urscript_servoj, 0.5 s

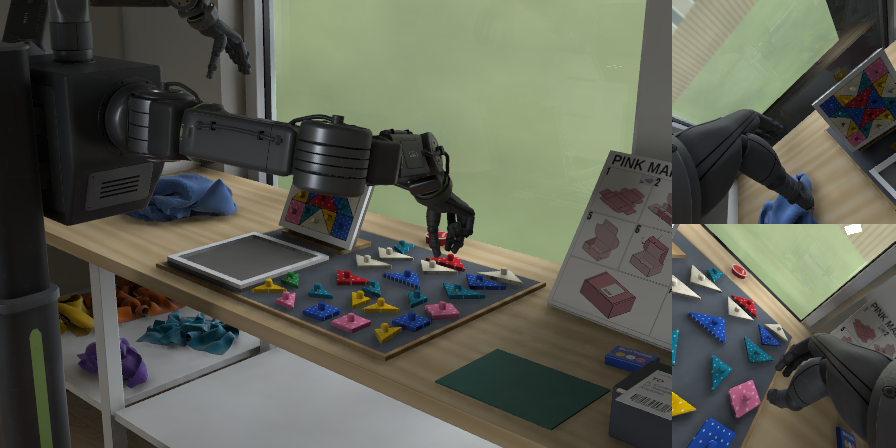R joints 83 87 -95 110 66 -46 33, 489 -414 129, 0 0 -100, 100 0 0, 25, tips 13 20 105, 20 57 106, 5 57 105, -8 34 55, -18 33 50. L joints 139 50 -121 108 91 -67 56, 529 208 364, 0 0 -100, -100 0 0, 81, tips 13 10 103, 18 -89 104, 3 -90 105, -11 -90 102, -24 -88 86. Torso joints 672. Base. Camera -681 -1322 624, 68 68 -29, 71 -71 0
servoj([1.4493, 1.5101, -1.6554, 1.9190, 1.1453, -0.8035, 0.5820]) # right
rq_move(177) # right
set_thumb([0.013, 0.020, 0.105]) # right
set_index([0.020, 0.057, 0.106]) # right
set_middle([0.005, 0.057, 0.105]) # right
set_ring([-0.008, 0.034, 0.055]) # right
set_little([-0.018, 0.033, 0.050]) # right
servoj([2.4302, 0.8690, -2.1082, 1.8891, 1.5889, -1.1743, 0.9795]) # left
rq_move(0) # left
set_thumb([0.013, 0.010, 0.103]) # left
set_index([0.018, -0.089, 0.104]) # left
set_middle([0.003, -0.090, 0.105]) # left
set_ring([-0.011, -0.090, 0.102]) # left
set_little([-0.024, -0.088, 0.086]) # left
set_torso([0.672])
set_base([0.000, 0.000, 0.0000])

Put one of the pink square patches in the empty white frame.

servoj([1.3374, 1.4637, -1.7102, 1.8649, 1.0125, -0.6616, 0.6830]) # right
rq_move(186) # right
set_thumb([0.013, 0.022, 0.105]) # right
set_index([0.020, 0.056, 0.106]) # right
set_middle([0.005, 0.056, 0.105]) # right
set_ring([-0.008, 0.034, 0.056]) # right
set_little([-0.017, 0.032, 0.050]) # right
set_base([0.000, 0.000, -0.0001])
